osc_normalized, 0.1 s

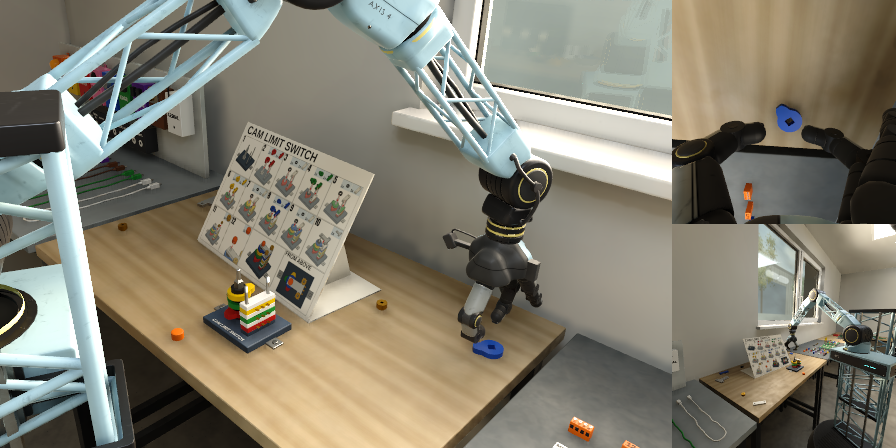R 47 -751 52, 0 1 -100, 42 -91 -1, 44, tips 0 -35 158, 30 124 157, 0 32 160, -30 125 157. Camera -610 -166 636, 83 -37 -43, -39 -92 3

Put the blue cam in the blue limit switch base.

[-0.009, -0.020, -0.005, 0.000, 0.002, 0.015, 0.43, 0.000, 0.000, 0.000, 0.000, 0.000, 0.000, 0.000, 0.000, 0.000, 0.000, 0.000, 0.000]
